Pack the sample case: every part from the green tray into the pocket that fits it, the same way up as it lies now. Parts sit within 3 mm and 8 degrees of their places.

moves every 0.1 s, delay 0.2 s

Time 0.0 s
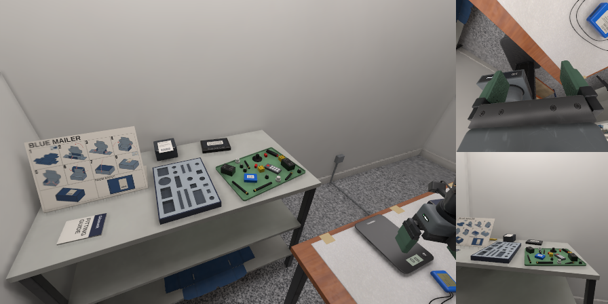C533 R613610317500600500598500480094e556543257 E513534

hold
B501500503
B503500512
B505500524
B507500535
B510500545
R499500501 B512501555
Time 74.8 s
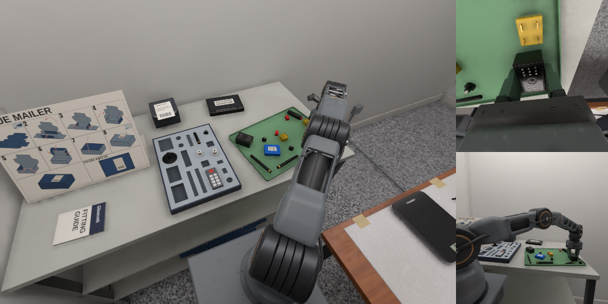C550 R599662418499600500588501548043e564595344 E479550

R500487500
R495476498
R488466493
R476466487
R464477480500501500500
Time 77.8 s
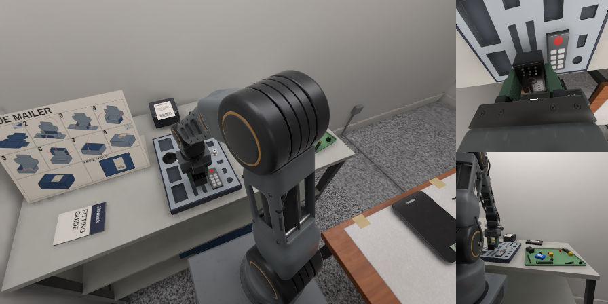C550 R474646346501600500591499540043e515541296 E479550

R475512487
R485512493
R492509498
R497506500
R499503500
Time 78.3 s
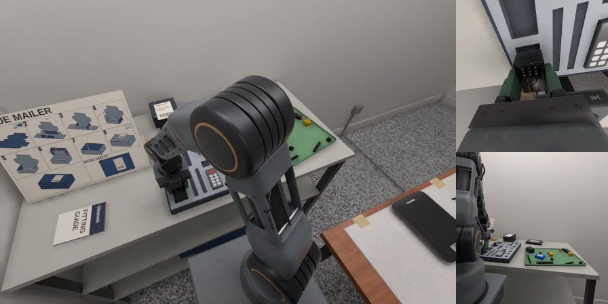C550 R459651337500600500592500540043e506543297 E479550

R500501500
R500501500
hold
hold
hold
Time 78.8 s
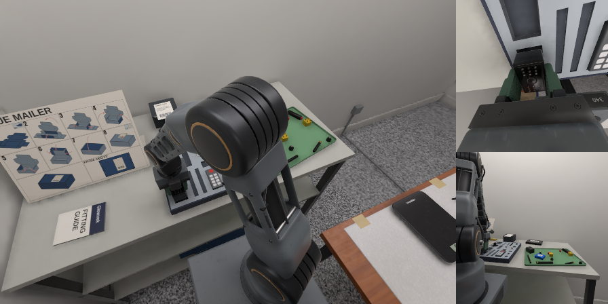C550 R459653337500600500592500540043e505544298 E479550

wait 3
R500501500
R500503500
R501504500
R501505500
R500505500
R500505500
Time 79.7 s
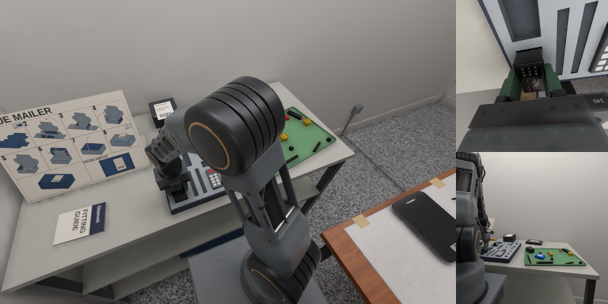C550 R459655337500600500592500540043e504544298 E479550

R500505500
R500505500
R500505500
R500504500
R500504500
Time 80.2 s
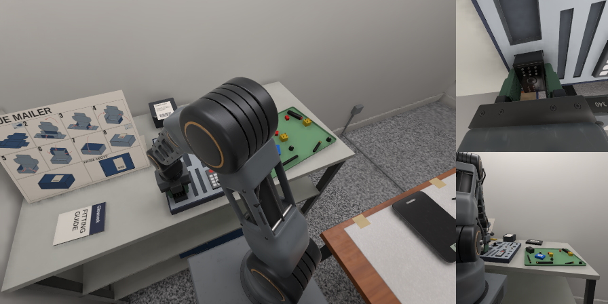C550 R459658337500600500592500540043e502546300 E479550

R500503500
hold
R501500500
hold
R500500500500500500510
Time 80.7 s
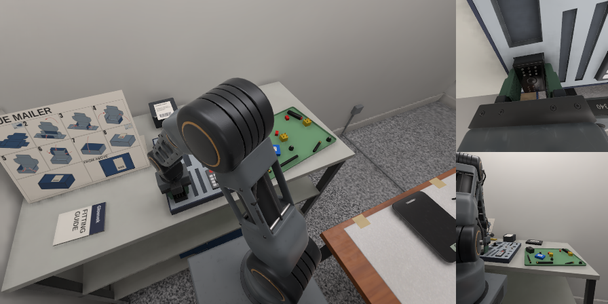C550 R459660337500600500592500540043e501546301 E479550

R500500500500500500507
hold
hold
hold
hold
hold
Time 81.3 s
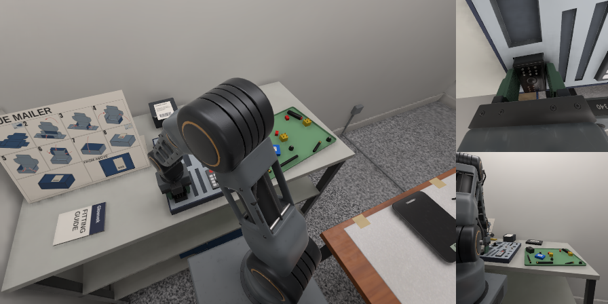C550 R459660338500600500592500540050e501546301 E479550

R500495500
R500487501
R510482507
R524480516
R536485524
R542494528
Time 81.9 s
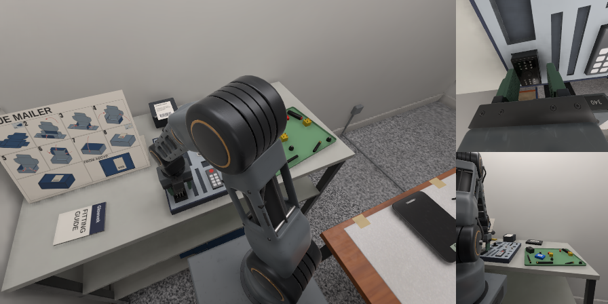C550 R462654340500600500592500540050e505544299 E479550

R545499530
R546500531
R546500531
R545500531
R546500531
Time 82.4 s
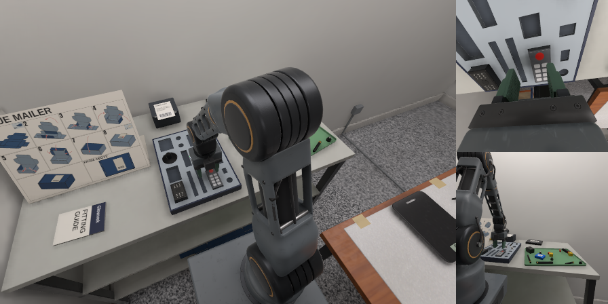C550 R486651356499600500592501540050e515543302 E479550

R546501531
R545501530
R546500530500501499500
R547500531
R545501531
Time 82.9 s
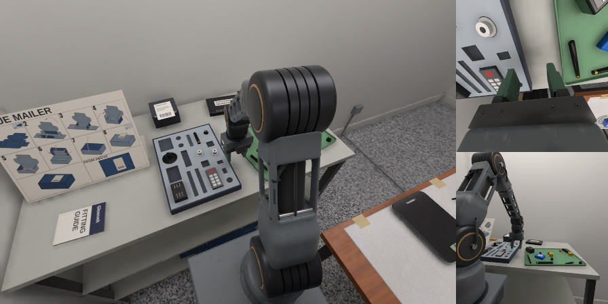C550 R511651373499600500592501540050e523545310 E479550

R545501531
R546501531
R546500531
R545500531
R544501530
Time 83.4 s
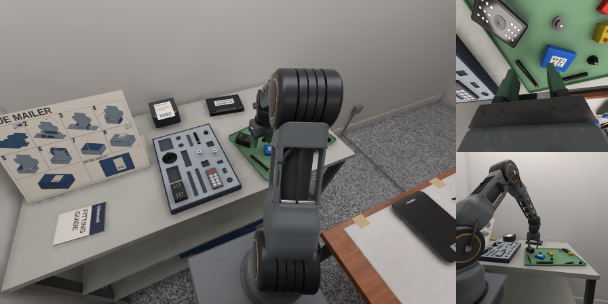C550 R536651390499600499592501539050e532551321 E479550

R544502529
R538503525
R528506519
R517507512
R509507507
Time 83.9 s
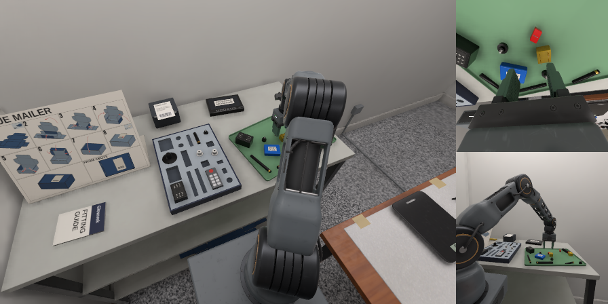C550 R558652405499600499592501539050e542561332 E479550

R504506503
R501505501
R500502501
R500501500
hold
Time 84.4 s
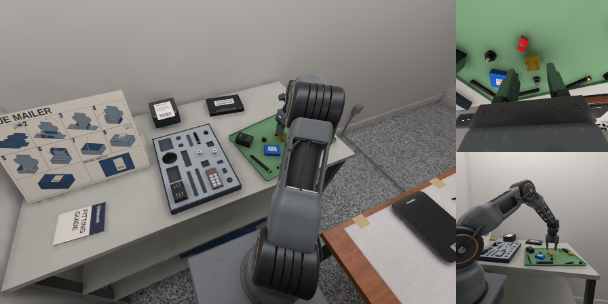C550 R562655408500600500592500539050e545566335 E479550

hold
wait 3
R500504500
R500510500
R500515500
R500517500
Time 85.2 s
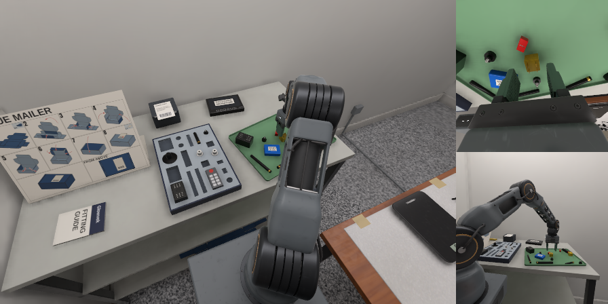C550 R562656408500600500592500539050e545567336 E479550

R500514500
R500509500
R500504500
hold
hold
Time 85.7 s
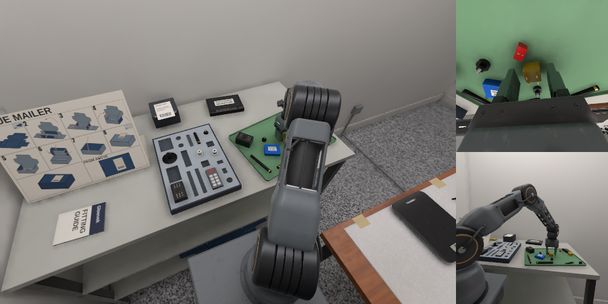C550 R562663408500600500592500539050e545570338 E479550

R500500500500500500460
R500500500500500500460
R500500500500500500460
R500500500500500500460
R500500500500500500465
hold
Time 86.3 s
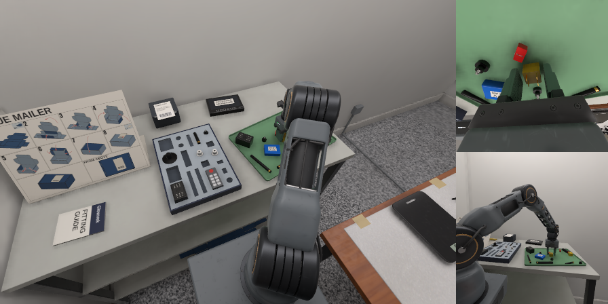C550 R562664408500600500592500539035e545570338 E479550

hold
R500499500
R500497500
R500491500
R499483499
R491472496500503500500
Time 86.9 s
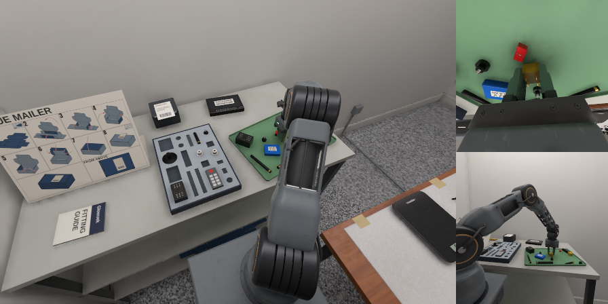C550 R562663408500600500592500539027e545570338 E479550

R482465492500507500500
R469472485500513500500
R458485481500519500500
R452493479499524500500
R451498478499527501500
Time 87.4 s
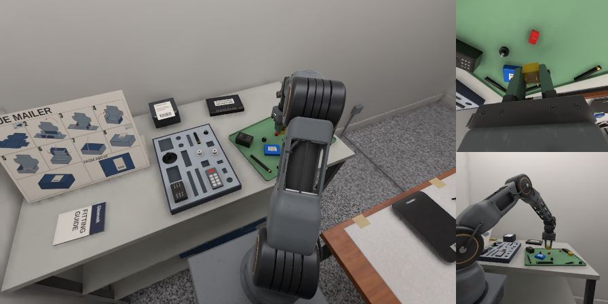C550 R554649405500600500596500528027e541560331 E479550

R452500478500530501500
R452500478500532500500
R452500478500532500500
R452500478500532501500
R452500478499532501500
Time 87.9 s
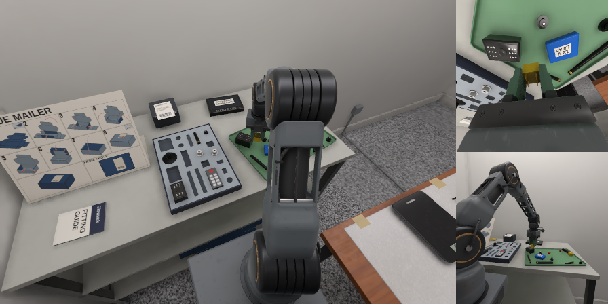C550 R528647392501600500597500475027e529551321 E479550

R452500478499531501500
R451500478500530500500
R452500478500527500500
R454503479500523501500
R457506481500519501500
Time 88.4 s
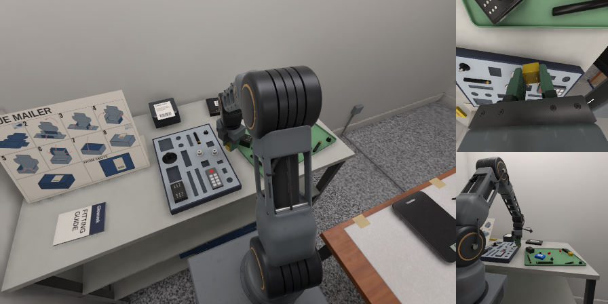C550 R501647379501600500565499424027e519547314 E479550

R466510485500512501500
R477513490500506501500
R488512495
R495509498
R499506499500500500500
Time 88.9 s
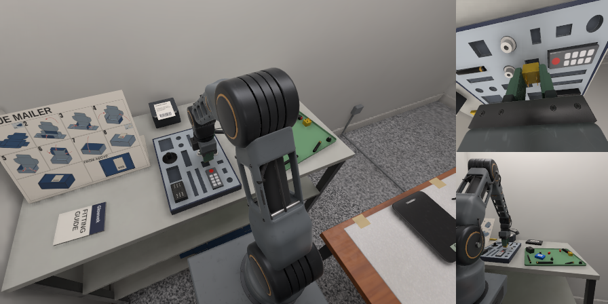C550 R481652370500600500540500408027e511548312 E479550

R500503500
R500502500
hold
hold
hold
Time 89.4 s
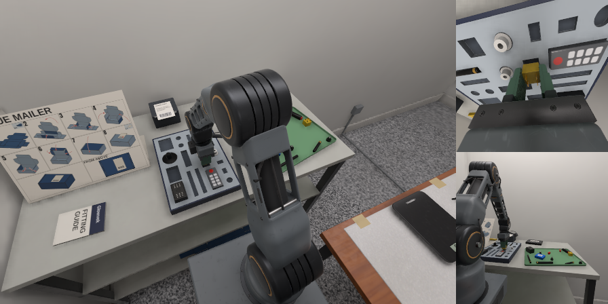C550 R479655369500600500540500408027e510549313 E479550

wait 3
R500501500
R500503500
R500505501
R500506501
R500506500
R501505500
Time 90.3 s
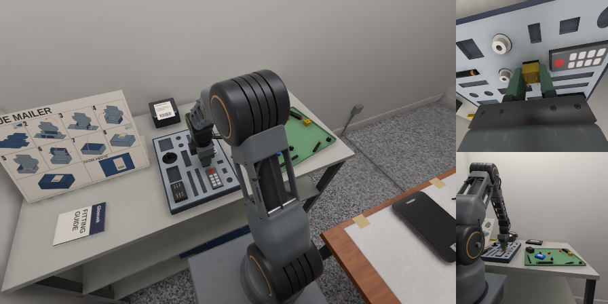C550 R479657369500600500540500408027e509550314 E479550

R500505500
R500506500
R500505500
hold
hold
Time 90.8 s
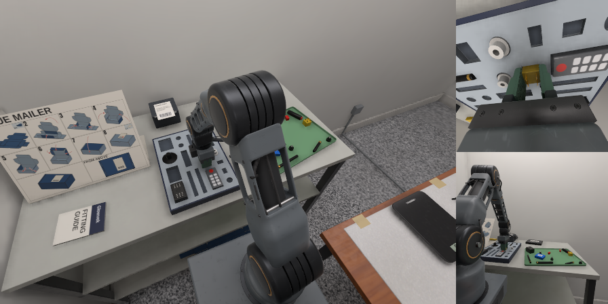C550 R479660369500600500540500408027e509551316 E479550

R500500500500500500510
R500500500500500500508
hold
hold
hold
R500495500
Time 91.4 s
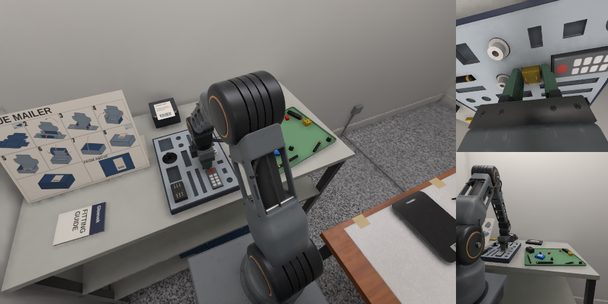C550 R479660369500600500540500408037e508551316 E479550

R500487500
R510481506500501500500
R525479515500503500500
R537485522500506500500
R544494526499509500500
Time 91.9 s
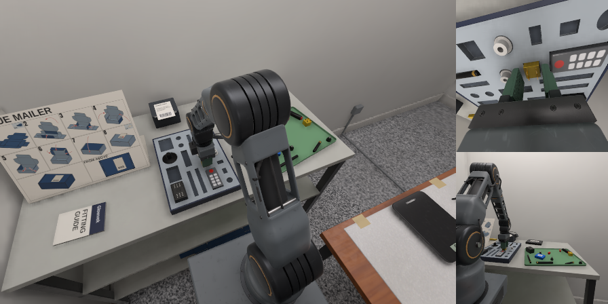C550 R481655371500600500539500408035e511549314 E479550

R546499528499511500500
R547500528500513499500
R547500527501514499500
R546501527501514499500
R546501528500514499500
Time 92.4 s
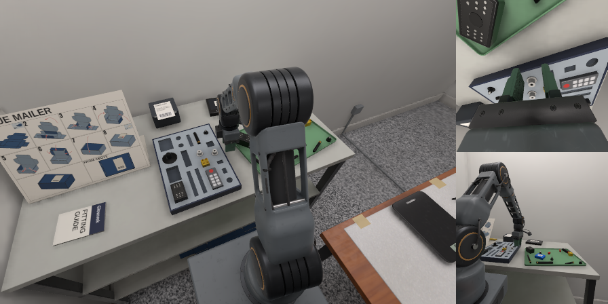C550 R504651385499600499522499402035e520550319 E479550

R547501528500515500500
R547500528500515500500
R547500528500513499500
R546501528501512499500
R545501527501510500500
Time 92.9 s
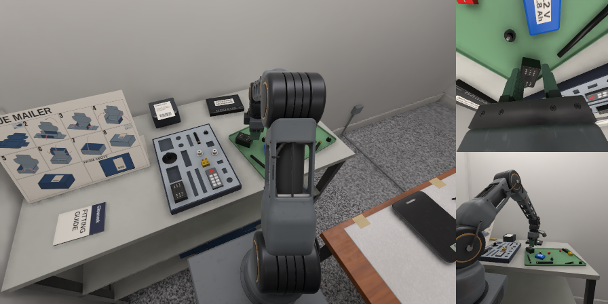C550 R530651401499600499494499400035e531557329 E479550

R539502523500507500500
R531505518500505499500
R520507512
R510507507
R505506503
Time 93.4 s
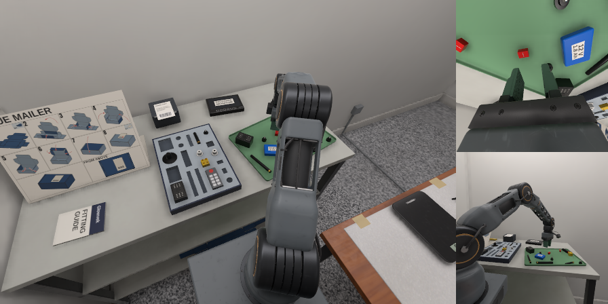C550 R553652414500600499477499403035e541569338 E479550

R502504501
R500503500
hold
hold
hold
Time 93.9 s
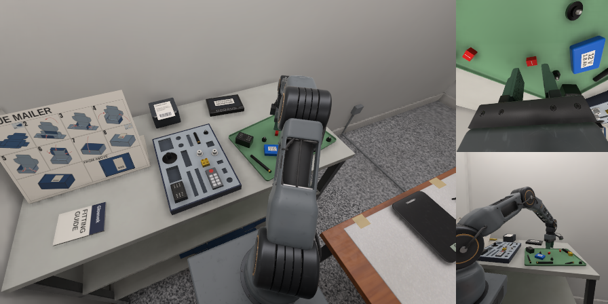C550 R556655416500600500477500403035e542572340 E479550

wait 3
R500506500
R500512500500501501500
R500517500
R500520500
R500517500
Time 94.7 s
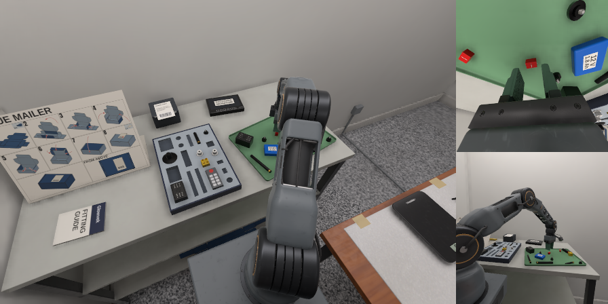C550 R556658416499600500476500403035e542573341 E479550

R500511500
R500505500
hold
hold
hold
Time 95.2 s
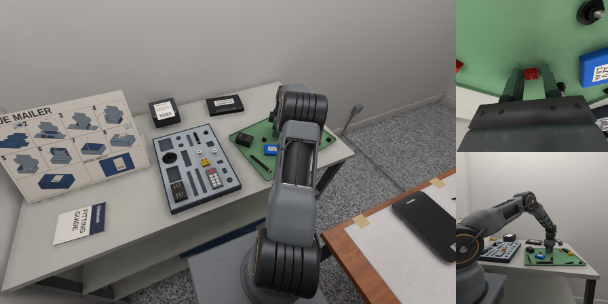C550 R556665416499600500476499403035e543576343 E479550

R500500500500500500465
hold
hold
hold
hold
hold
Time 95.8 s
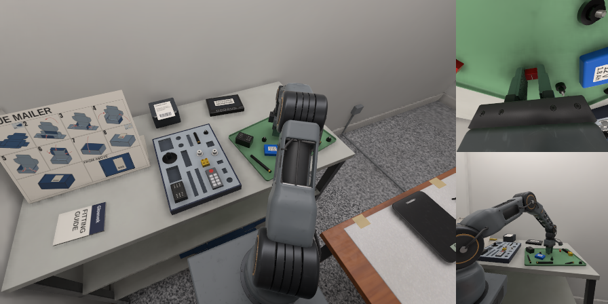C550 R556665416499600500476499403021e543576343 E479550

R500499500
R500498500
R500494500
R500488500
R496479496500499500500
R490468491500498500500
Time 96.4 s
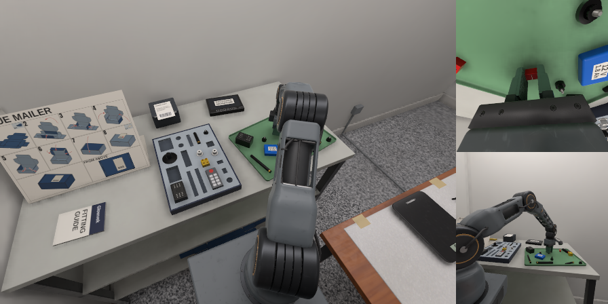C550 R556663416499600500476500403021e543576342 E479550

R481467482500495500500
R471477472500492500500
R464489466499489500500
R461496464499487500500
R461500464499486500500
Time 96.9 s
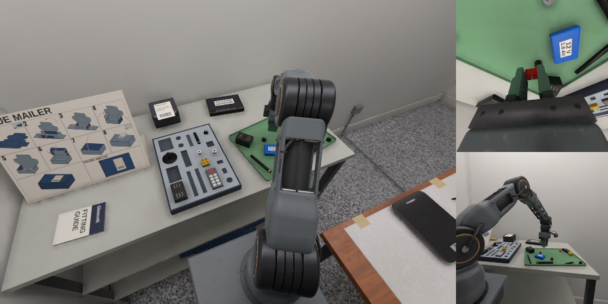C550 R546650406500600500486500401021e538562333 E479550

R461500463499485500500
R461500464499484501500
R461500464500484501500
R461500464500485500500
R462500464499486500500
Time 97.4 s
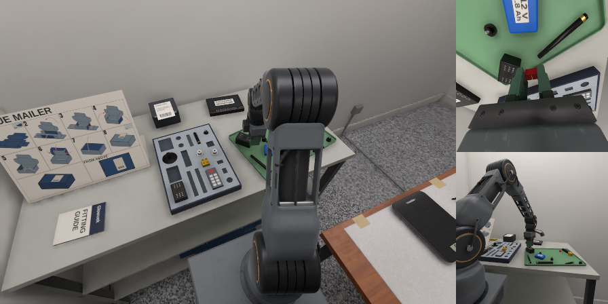C550 R524649386500600500514500401021e529550319 E479550

R462502465499487501500
R463504466499489501500
R468508471500493500500
R477512479500496500500
R486513487
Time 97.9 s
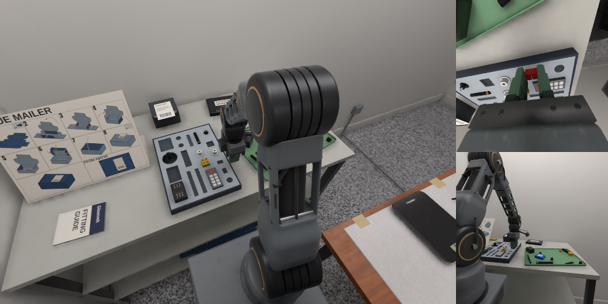C550 R504650366500600499538499407021e522544307 E479550

R493511494
R497507498
R499504500
R500503500
hold
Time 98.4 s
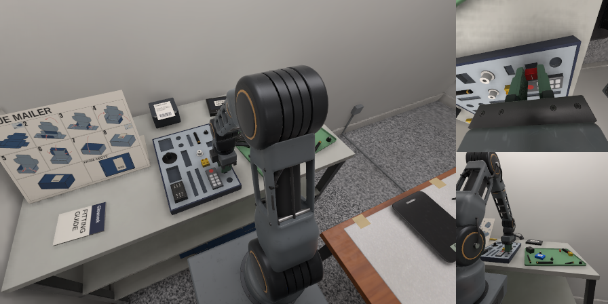C550 R498656361500600499540499408021e519544307 E479550

hold
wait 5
R500502500
R500504500
R500505500
R500505500
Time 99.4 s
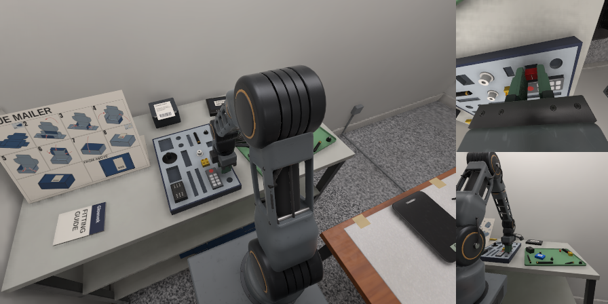C550 R498657361500600499540499408021e518544308 E479550

R501506500
R501506500
R500504500
hold
hold
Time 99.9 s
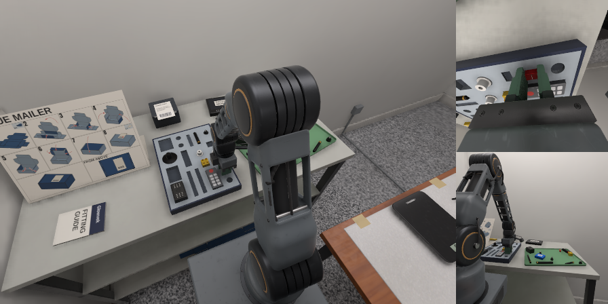C550 R498660361500600499540499408021e518545310 E479550

hold
R500500500500500500510
R500500500500500500507
hold
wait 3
R500497500
